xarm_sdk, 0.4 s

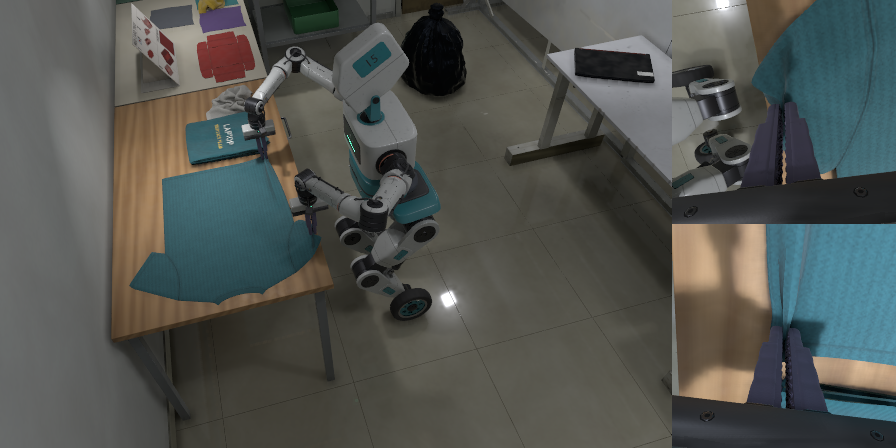R 460 -268 39, 0 0 -100, 100 -3 0, 5. L 373 219 57, 0 0 -100, 100 -4 0, 4. Base. Camera 582 1517 1580, -15 -64 -75, -96 28 -5
right.set_servo_cartesian([459.8, -268.0, 38.9, -179.8, -0.1, 88.0])
right.set_gripper_position(32)
left.set_servo_cartesian([373.0, 219.0, 57.2, 180.0, -0.2, 87.9])
left.set_gripper_position(29)
base.move(0.0, 0.0, 0.0)

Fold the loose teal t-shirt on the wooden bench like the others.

right.set_servo_cartesian([430.6, -266.9, 44.8, -179.6, -0.1, 88.0])
right.set_gripper_position(44)
left.set_servo_cartesian([351.9, 219.5, 79.9, 180.2, -0.2, 87.9])
left.set_gripper_position(41)
base.move(-0.1, 0.0, 0.0)
